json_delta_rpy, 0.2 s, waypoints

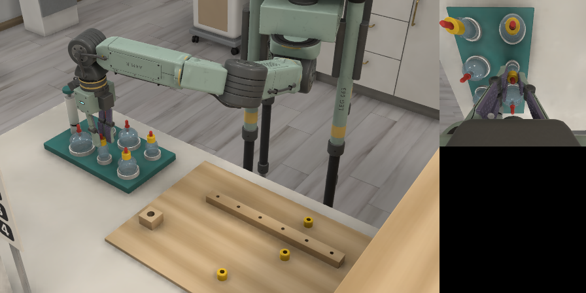R 566 -419 97, 0 0 -100, 94 -34 0, 19. Camera 1576 190 883, -78 -23 -58, -28 96 0

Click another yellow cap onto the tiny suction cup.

{"arm": {"position": {"x": 0.0, "y": 0.0, "z": -4.3}, "grip": 0.29}}
